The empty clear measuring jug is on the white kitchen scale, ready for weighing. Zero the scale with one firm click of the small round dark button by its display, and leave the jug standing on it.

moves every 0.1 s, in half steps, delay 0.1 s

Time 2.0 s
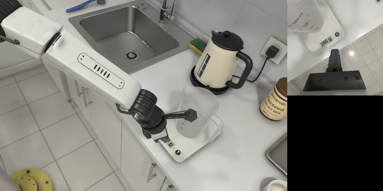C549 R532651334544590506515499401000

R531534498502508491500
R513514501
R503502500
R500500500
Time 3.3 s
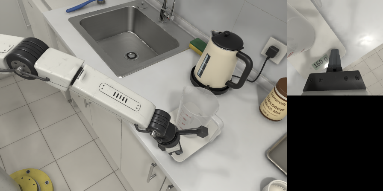C549 R545667334548587505511500401000

R500506500
R500492500
R500472500501500501540
R493444499500500500540
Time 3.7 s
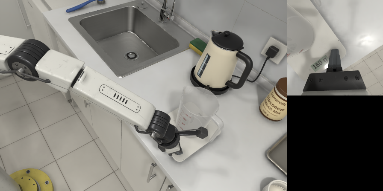C549 R545667334548587505511500401000

R484420497500500500540
R476404497500500500540
R470396497500500500527
R466398496
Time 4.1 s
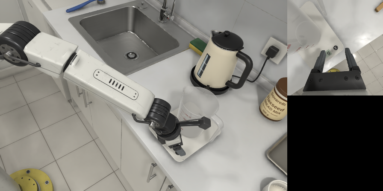C549 R542652333548587505511500401062

R466408496
R471428496
R479450497
R487476499
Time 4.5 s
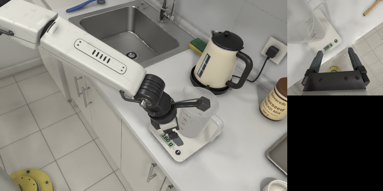C549 R535633333549587505511500401068

hold
R500500500
hold
hold
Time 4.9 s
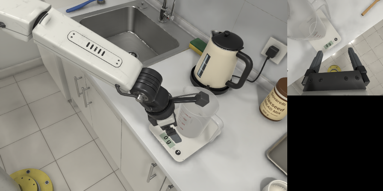C549 R534630333548587505511500401068

hold
hold
hold
hold
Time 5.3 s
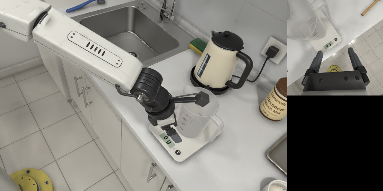C549 R534630333548587505511500401068

hold
hold
hold
hold
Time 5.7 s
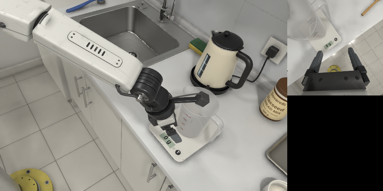C549 R534630333548587505511500401068

done
